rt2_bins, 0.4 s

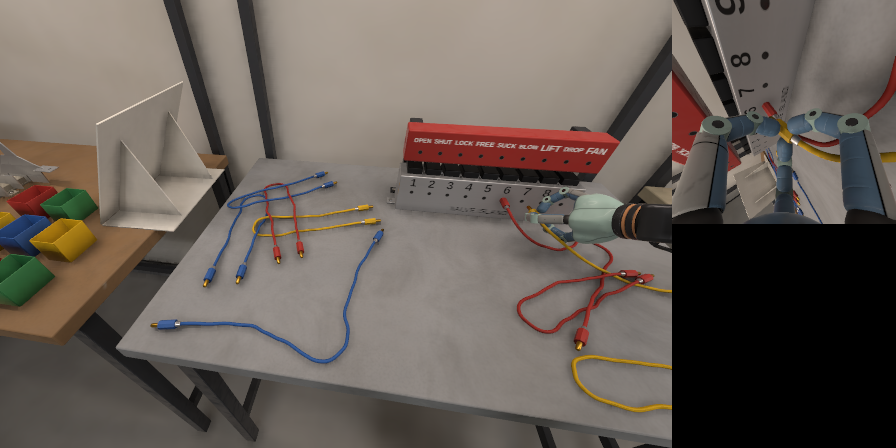R 620 -147 934, 73 41 -55, -68 34 -65, 14, tips 0 -13 131, 15 5 131, -13 9 131. Base. Camera 92 222 1318, 75 11 -66, 14 -99 0

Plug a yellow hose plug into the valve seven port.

0 147 129 117 131 128 111 255 128 128 128 127 128 128 128 127 128 128 128 128
